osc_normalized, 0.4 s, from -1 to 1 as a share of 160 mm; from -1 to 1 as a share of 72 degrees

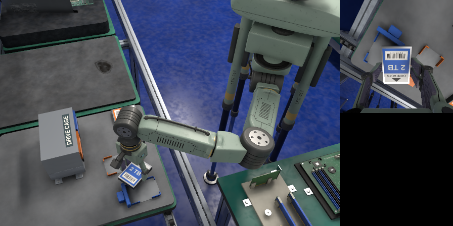R 701 -294 864, 0 0 -100, -18 -98 0, 69. Base. Camera 1167 48 1783, -61 -28 -74, -43 90 1

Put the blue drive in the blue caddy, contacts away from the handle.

[0.146, 0.212, -0.037, 0.006, 0.002, -0.381, 0.03, 0.000, 0.000, 0.000]
